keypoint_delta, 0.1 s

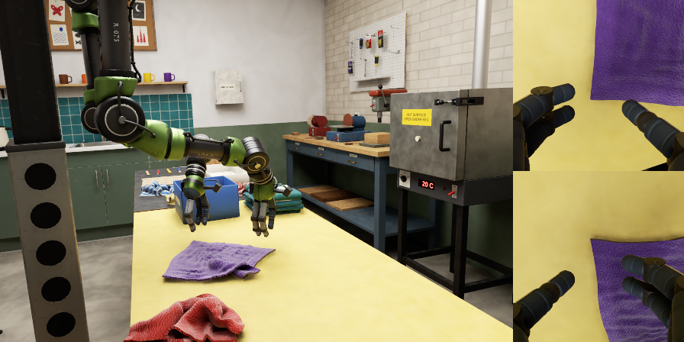R 14 354 1072, 0 100 0, -42 0 -91, 44, tips 0 -32 145, 12 30 146, -12 30 146. L -199 356 1145, 0 100 0, -27 0 -96, 44, tips 0 31 145, 12 -30 146, -12 -30 146. Base. Camera 1227, -1 17 99, 100 4 0

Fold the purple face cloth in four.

R500515500502499504499499495t500500500i500500500m500501500 L499513501499501496502501504t500500500i500500500m500500500 B500500500
